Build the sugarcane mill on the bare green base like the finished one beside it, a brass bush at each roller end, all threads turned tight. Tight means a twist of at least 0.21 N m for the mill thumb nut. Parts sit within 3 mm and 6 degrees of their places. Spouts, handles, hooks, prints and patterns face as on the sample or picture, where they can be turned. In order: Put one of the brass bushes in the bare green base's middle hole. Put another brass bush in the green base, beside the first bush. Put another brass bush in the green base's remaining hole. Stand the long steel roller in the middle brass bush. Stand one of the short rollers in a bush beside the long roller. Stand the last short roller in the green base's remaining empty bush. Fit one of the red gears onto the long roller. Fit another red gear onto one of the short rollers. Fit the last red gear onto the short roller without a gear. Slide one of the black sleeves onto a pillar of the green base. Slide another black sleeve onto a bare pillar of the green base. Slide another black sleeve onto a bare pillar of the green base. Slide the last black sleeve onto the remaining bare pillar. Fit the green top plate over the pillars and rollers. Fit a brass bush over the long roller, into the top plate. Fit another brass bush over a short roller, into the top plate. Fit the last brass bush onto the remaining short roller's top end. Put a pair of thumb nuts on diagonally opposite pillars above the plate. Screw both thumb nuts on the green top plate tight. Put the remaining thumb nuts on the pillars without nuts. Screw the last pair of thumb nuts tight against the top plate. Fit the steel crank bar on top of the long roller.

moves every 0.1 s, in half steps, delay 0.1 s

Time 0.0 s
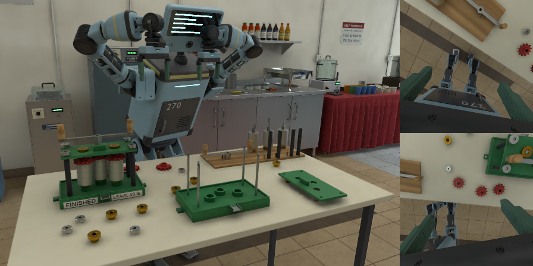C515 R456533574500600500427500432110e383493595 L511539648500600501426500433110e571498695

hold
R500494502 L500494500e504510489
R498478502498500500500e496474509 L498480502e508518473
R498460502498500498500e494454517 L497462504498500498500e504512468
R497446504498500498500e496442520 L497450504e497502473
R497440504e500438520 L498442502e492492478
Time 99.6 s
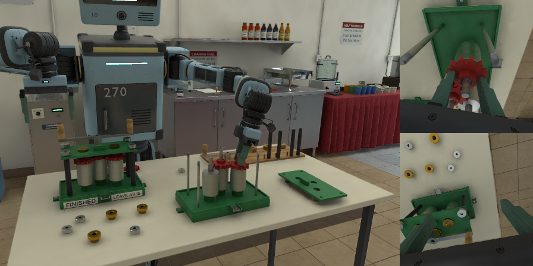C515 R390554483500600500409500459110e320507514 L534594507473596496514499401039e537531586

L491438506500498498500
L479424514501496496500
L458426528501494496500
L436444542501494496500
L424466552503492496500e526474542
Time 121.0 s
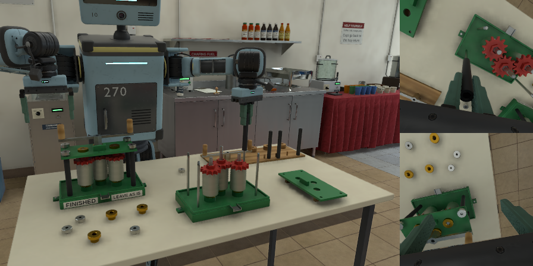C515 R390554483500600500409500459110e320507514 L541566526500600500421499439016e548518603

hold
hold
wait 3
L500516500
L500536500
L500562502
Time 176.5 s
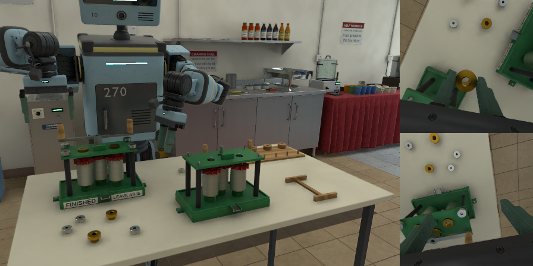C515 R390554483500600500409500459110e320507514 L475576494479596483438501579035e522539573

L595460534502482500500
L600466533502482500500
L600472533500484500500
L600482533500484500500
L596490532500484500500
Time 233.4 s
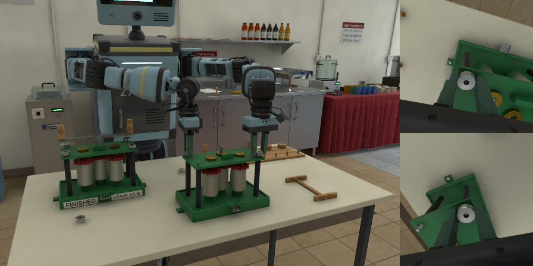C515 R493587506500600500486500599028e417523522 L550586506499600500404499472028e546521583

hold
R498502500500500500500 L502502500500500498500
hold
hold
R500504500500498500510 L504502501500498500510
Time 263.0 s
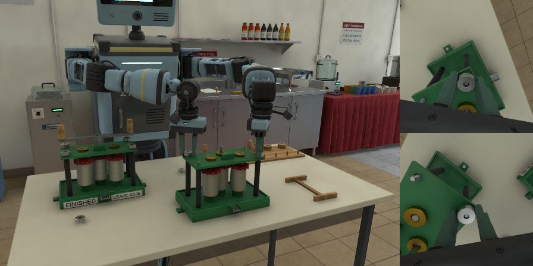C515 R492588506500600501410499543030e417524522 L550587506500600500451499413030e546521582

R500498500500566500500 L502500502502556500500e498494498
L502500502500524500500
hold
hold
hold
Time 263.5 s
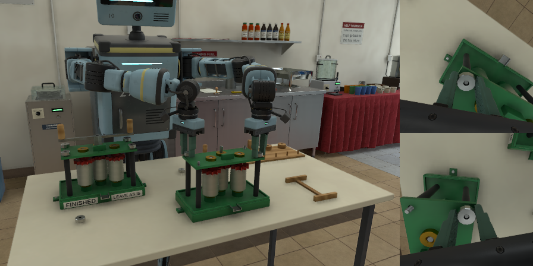C515 R492588506500600501432499574029e417524521 L550587506499600500425499434029e546520582

hold
R502500500500502500511 L502500502502500498511
hold
hold
hold
R498490500 L498490500
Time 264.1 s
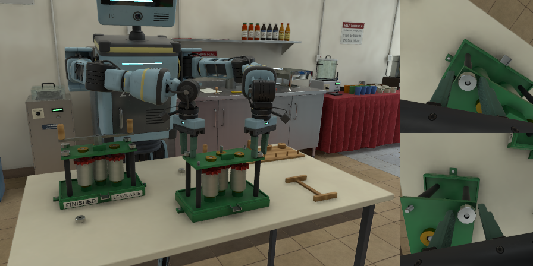C515 R493588506500600501433499574040e417524522 L551587506500600501425500434040e546520582

R498470500500498500500 L500472500
R485462495500492500500 L493454507498494500500
R464472487500482500500e463476480 L480446518498486500500
R443488478500474500500e442482472 L464456536500478500500
R430504473500468500500 L446478552502470500500
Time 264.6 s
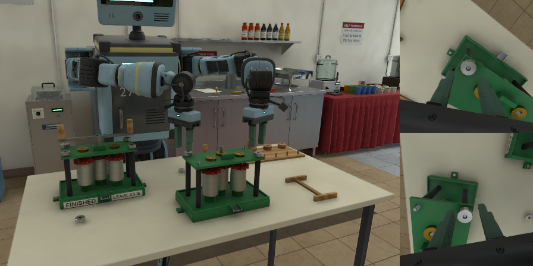C515 R486581503500600500424500565040e410519518 L546576510500600500431500427040e550513587

R424518470500464500505 L436502564502466500505
R424524470500464500500 L435518566500464502500
R424526470500464500500 L435526566500464502500
R426530471500464500500e432508482 L433532566500464500500
R426532471502466500500 L433538566500464500500
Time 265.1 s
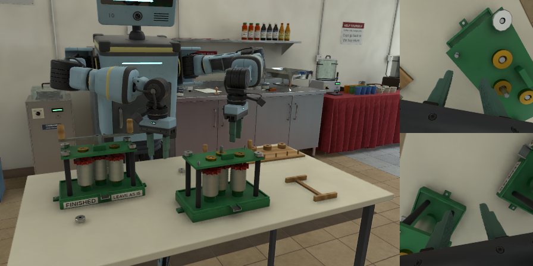C515 R465588495500600500407500536045e389522510 L529581528500600500459500409045e558511598

R426532471502466500500 L435540566500464502500
R426534471500464500500 L436542564502464502500e508506512
R426536471500464500500 L436546564502464500500e503506505
R426536471500466502500 L434546562500466500500e502512500
R426536471500464500500 L434548564500464500500e501518496
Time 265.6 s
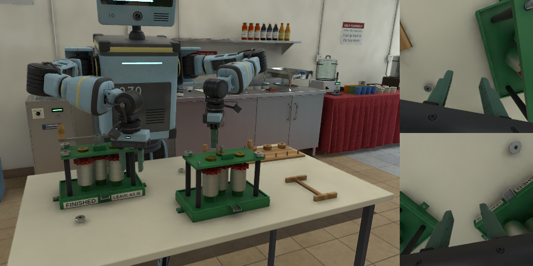C515 R444597487500600501400500503045e372526509 L511593547500600501491501400045e560514601

R428538473500464500500 L438548563500464500500e496522489
R426540471500464500500 L436550564500464502500e493526484
R426542471500464500500 L436552563500464502500
R428544471500466500500 L438554563502464500500
R430546471500466500500 L441556561500464500500
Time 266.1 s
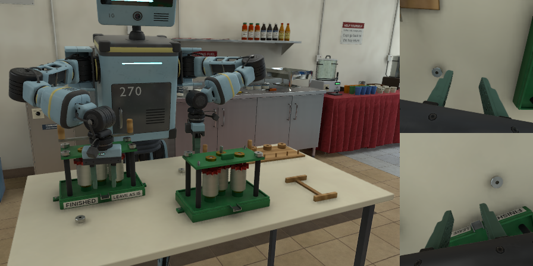C515 R424609479500600501405500470045e357531510 L494607565499600501525501403045e558522596

R432552474500464500500e465514509 L443558558500466500500
R439552477500468500500 L452558547500470500500
R453552482500474500500 L464554536500476500500
R470548488500482500500 L479548524500482500500
R487536493498490500500 L492536511500490500500
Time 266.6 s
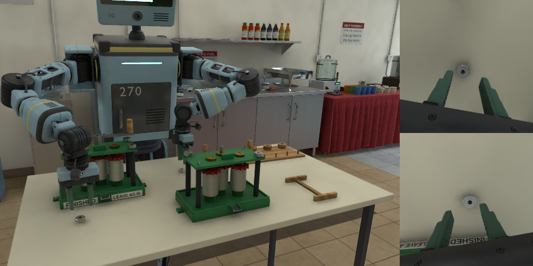C515 R410623474500600501416501446045e351537513 L482622576500600501548501412045e552537591

R496522499 L497524504e495512497
R500510502500498502500
hold
R500500500500500500500
hold
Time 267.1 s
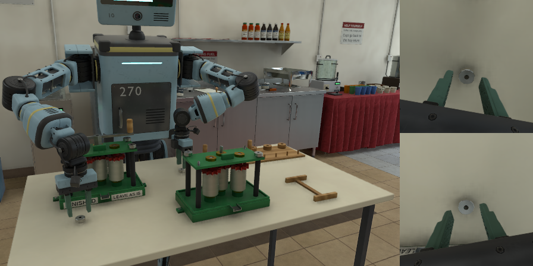C515 R410626473500600501417500444045e352538513 L482625577499600501549501413045e552539590

R500508500 L500506498500496500500
R502520498500498500500 L498520498500488502500
R502528498500496500500 L498528498500484502500
R500524498498496498500 L498524498500486500500
R500516498498496498500 L498516498500492500500
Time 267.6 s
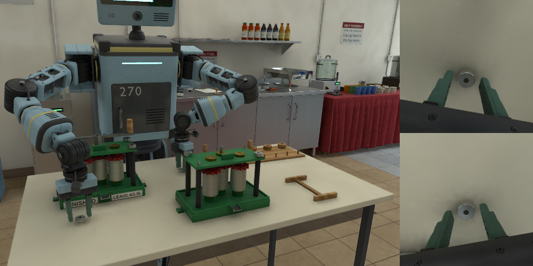C515 R410630473501600500419501442045e353541513 L481629576499600501558502418045e551543591

hold
hold
R500498500500500500460 L500500500500500500460
R500500500500500500460 L500500500500500500460
R500500500500500500460 L500500500500500500460
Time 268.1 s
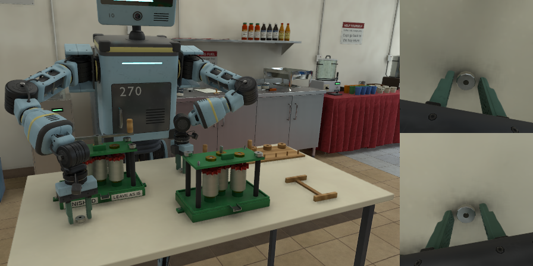C515 R410631473501600500419501441030e353541513 L481630576498600501559502419029e551544591

R500500500500500500471
hold
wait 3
R500482500 L502482500
R500462500 L508462500
R500436502e484462497 L527450499
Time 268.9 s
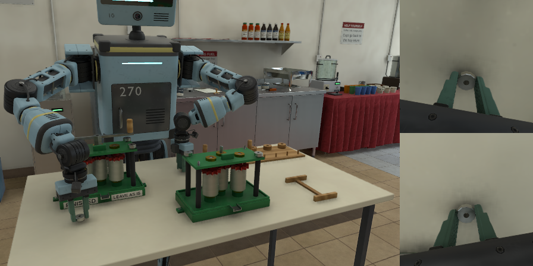C515 R410627473501600500419501441028e352539513 L482626576499600501559502419028e552541592

R499420504 L545450499
R498406508 L553456499e537452540
R497404514 L551468498e531460539
R497408524 L541478500
R497418534 L529486500
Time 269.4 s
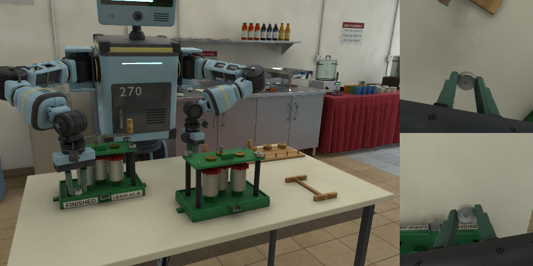C515 R409603476501600500419501441028e344527514 L495616576498600501559502419028e561530602

R493446545502500502500 L514494501
R492470549
R494482542
R496488530
R499494514e493490503
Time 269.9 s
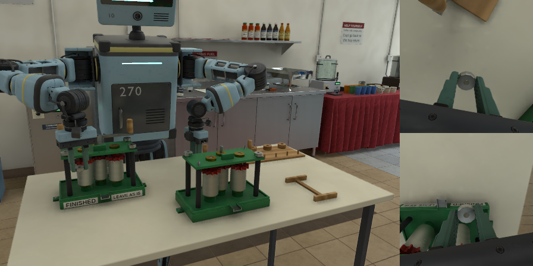C515 R407594487500600500419500441028e337524516 L496615576499600501559502419028e562530604

L500500498
R500500500
hold
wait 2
B500501500
B500504500
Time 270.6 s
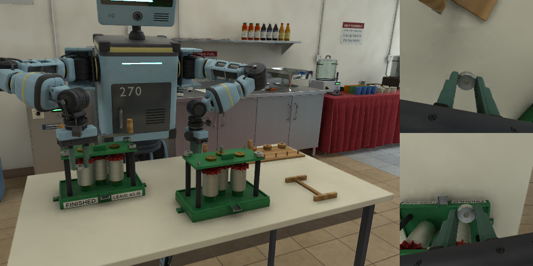C515 R407594488500600500419500441028e337523517 L496615575499600501559502419028e562530604

B500508500
B500511500
B500515500
B500519500
B500523500
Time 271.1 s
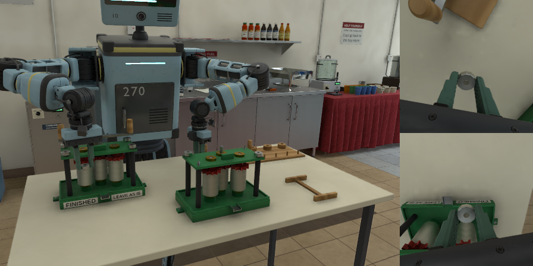C515 R412594490500600500419500441028e344523519 L502615578499600501559502419028e568530607

B500526500
B500528500
B500531500
B500533500
B500535500
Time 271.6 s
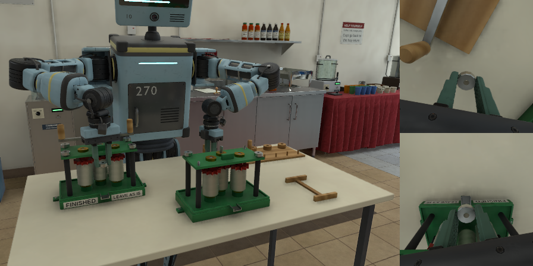C515 R427594496500600500419500441028e358523526 L516615584499600501559502419028e583530613

B500536501
B500537501
B500538500
B500538500
B500538500
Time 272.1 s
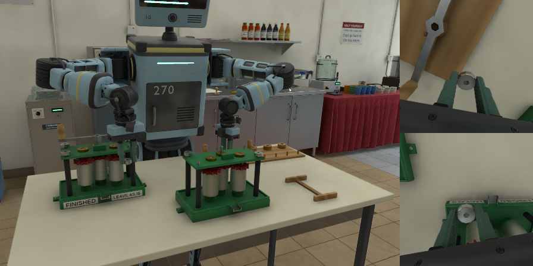C515 R446594504500600500419500441028e377523534 L534615592499600501559502419028e602530621

B500537500
R500500500 B500536500
B500534500
B500533500
B500531500
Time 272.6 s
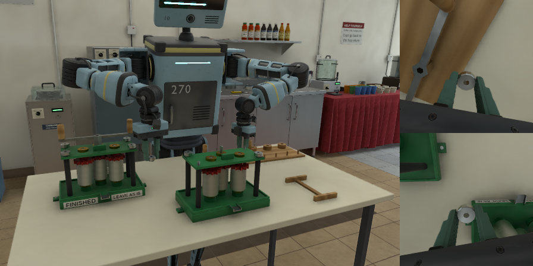C515 R464594512500600500419500441028e395523541 L553615600498600501559502419028e620530629

B500528500
B500525500
B500522500
B500519500
B500515500
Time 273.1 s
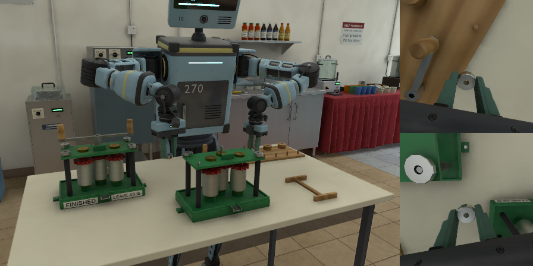C515 R477594518500600500419500441028e408523547 L566615606498600501559502419028e632530635

B500511500
B500508500
hold
hold
hold
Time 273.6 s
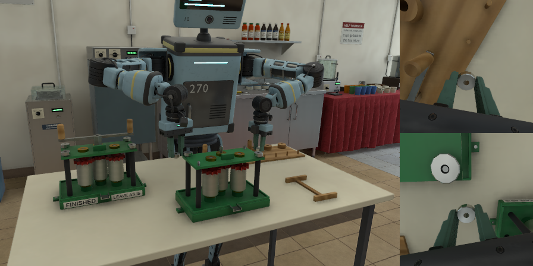C515 R481594520500600500419500441028e411523548 L570615608498600501559502419028e635530636

R498482498500496500500 L493490482500492500500
R503458496500490500500 L489478465500484500500
R511436486500484500500 L481466445500476500500
R518428473500478500500 L475460432500470500500
R526432454500470500500 L471456423500466500500
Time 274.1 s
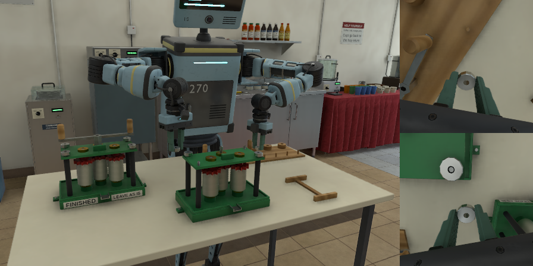C515 R482584517500600500425500434028e412518548 L567610598499600501570502428028e631527629

R532446443500466500500 L471454421500464500500
R537462438500464500500e559480481 L472452419498464500500e463476450
R540474435498464500500 L472452419498464500500e459474451
R540486433498464500500 L472452419500464500500
R538494432498466500500 L472452419500464500500
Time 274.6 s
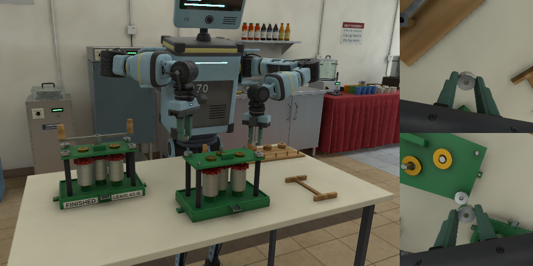C515 R492572501500600500450500413028e429515543 L559597576499600501590501456028e621521615

R538506434498466500500 L472454419500464500500
R535516440498468500500 L472454419498464500500
R528532455498472500500 L470454418498464500500
R516542471498480500500 L469456420498464500500
R507540485500490500500 L469460420500464500500
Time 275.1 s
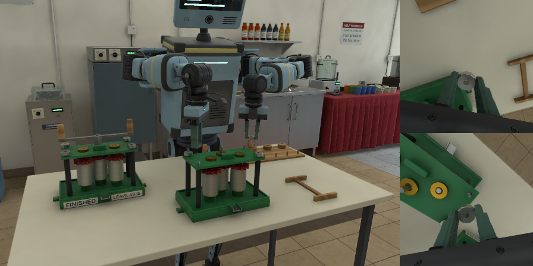C515 R501577486500600500477500403028e447520540 L551585554499600501599501489028e606517604

R501530494500496500500 L470460418500464500500
R500516498 L472468419498464500500
L473478421498466500500
L478496436498472500500
L485512454498480500500
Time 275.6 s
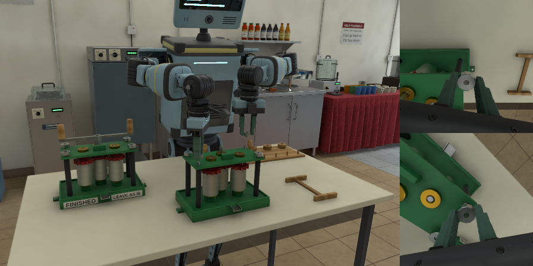C515 R501582485500600500480500402028e448522540 L542576532499600500598501522028e586516594

L493524474498488500500
L498526491
R500500500 L502518500
L502506500
hold
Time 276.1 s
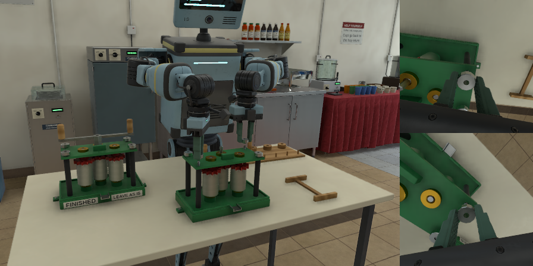C515 R501582485500600500480500402028e448522540 L541581527499600499596501530028e582519593

hold
R502506502 L502506500502500498500
R502512502 L502510500
R502514502 L502514500
R500512500 L500514500
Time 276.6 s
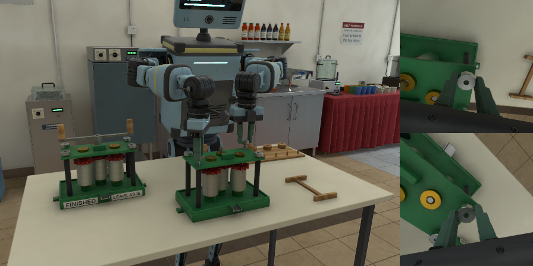C515 R502584485500600500480500402028e448523540 L541583527500600500596500529028e581521593

R500514500 L500514502
R500514500e502500500 L500514500
R500510500
hold
hold
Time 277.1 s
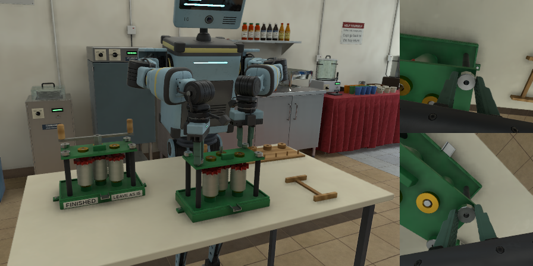C515 R502586485500600500480500402028e448523540 L541586527500600500596500529028e581522593

R500504502500538502500 L500504500500542500500
R500504502500576500500 L500504500500586500500
R500504502502590500500 L500504500502600500500
R500504502502590500500e502496500 L500504500502602500500
R500504502500592500500 L500504500500604500500
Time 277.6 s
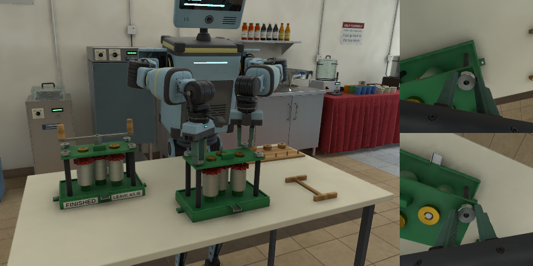C515 R502586485500600500433500426028e448523540 L541586527500600501596500471028e581523593

R500504502502592500500 L500504500500604502500
R500504502502592500500 L500504500502604502500
R500504502500592500500 L500504500502604500500
R500504502500592500500e498496500 L500504500502602500500
R500504502502594500500 L500504500502604500500
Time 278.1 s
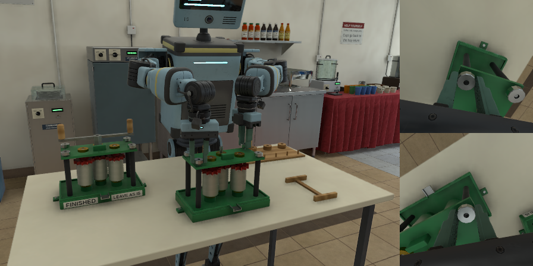C515 R502586485500600499400500502028e448523540 L541586527500600500531500405028e581523593

R500504502502592498500 L500504500502604500500
R500504502500590498500e498498500 L500504500502604502500
R498504502500592500500 L500504500502604502500
R500504502500592500500 L500504500500602500500
R500504502500594500500 L500504500500604500500
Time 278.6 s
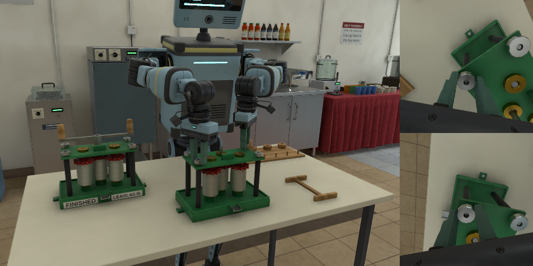C515 R502587485500600500436500577028e449522541 L541586527500600500439500420028e581524593

R498504502500594500500e498496498 L500504500502604500500
R498504502500592500500 L500504500500604500500
R498504502500592500500 L500504500500604500500
R498504502500592500500 L500504500502604500500
R498504502500588500500e500496500 L500504500502598500500
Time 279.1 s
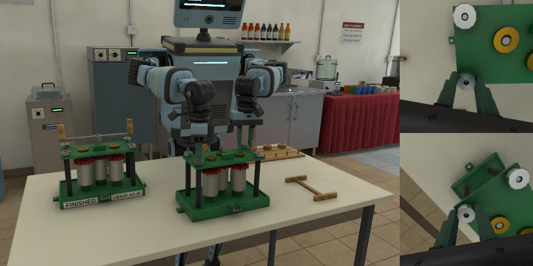C515 R502587485500600500516500599028e449522540 L541586527500600500400500505028e581525593

R498504502500554500500 L500504500500560500500
R500504502500520500500 L500504500500522500500
hold
L500504500500502500500
hold
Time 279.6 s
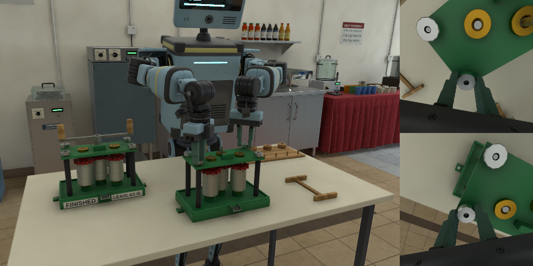C515 R502587485500600500547501588028e449521541 L541586527500600500408500540028e581525593

R498504502502500500510 L500504500500500500510
R498504502502500500509 L500504500500500500509
hold
hold
R500500500500494500500 L500498500500494500500
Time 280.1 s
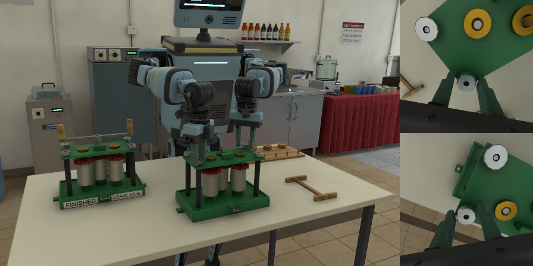C515 R501587485500600500548500588037e449521540 L541586527500600500408500540037e581525593

R502502500500456500500 L500500500500456500500
R502502500500418500500 L500502500500418500500
R500502500500402500500e498500500 L500502500500400500500
R498500500500396500500 L500502500500396500500
R500500500500396500500 L500500500500396500500
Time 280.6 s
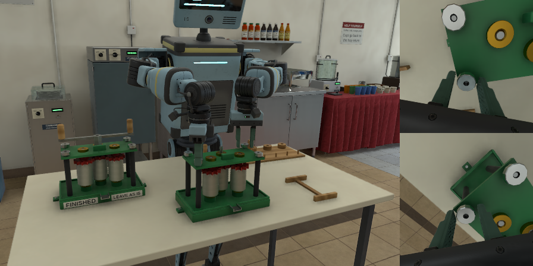C515 R502587485500600500489500599037e448522540 L541586527500600501402500480037e581525593

R500500500500396500500 L500500500500396500500
R500502500500396500500e502500500 L500500500500396500500
R500502500500394500500 L500502500500396498500
R500500500500396500500 L500500500500396498500
R500502500500398500500 L500502500500398500500
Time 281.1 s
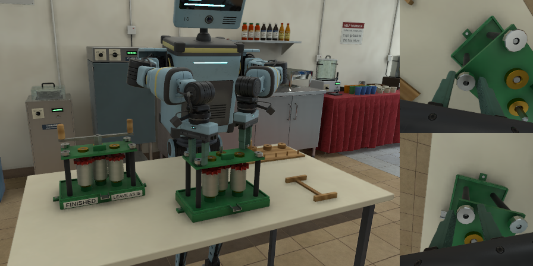C515 R502587485500600500411500545037e448523540 L541586527500600501461501408037e580524593

R500500500500396500500e502498500 L500500500498396500500e502490500
R500502502500396500500 L500500500498396500500
R500500500500396500500 L500500500500396500500
R500504500500396502500 L500504502500396500500
R502500500500396500500e502498498 L498500500500396498500
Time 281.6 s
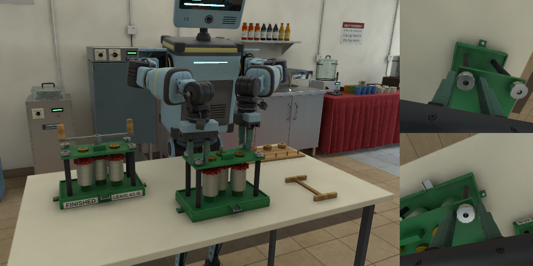C515 R501587485500600500413500451037e448524541 L541586527500600501556501417037e581523593

R500500500500398500500 L500498500500398500500
R498500500500396500500 L500500500500396500500
R500502500500396500500 L502502500500396498500
R500500500500396500500e500498500 L500500500500398498500
R500500500500396500500 L500500500498396500500
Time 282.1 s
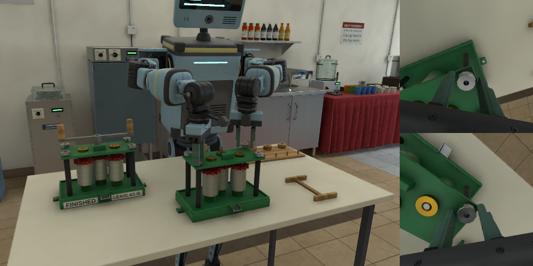C515 R502587485500600500492500400037e448524540 L541586527500600501600500500037e580522593

R500500500500398500500 L498500500498396500500
R500502500500396502500 L500500500500396500500
R500500500498394500500e498496498 L500500500500396500500
R500500500500404500500 L500500500500404500500
R500500500500440500500 L500500500500440500500
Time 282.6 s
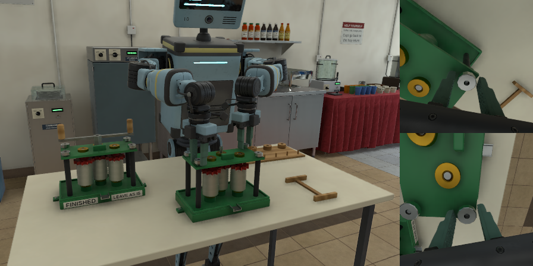C515 R502587485500600500578500437037e448524540 L541586527500600500556500583037e581522593

L500500500500478500500
hold
R500500500500500500463 L500502500500500500463
hold
hold
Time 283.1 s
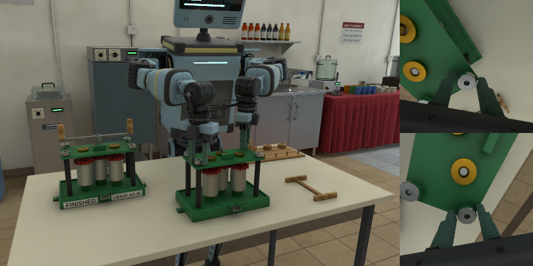C515 R502587485500600500588500452029e448524540 L541586527500600500540500591029e581522593

L500500500
R498500500500508500500 L500500500500508500500
R498500500500548500500 L500500500500548500500
R498500500500588500500 L500500500500588500500
R498500500500608500500e500494500 L500500500500606500500
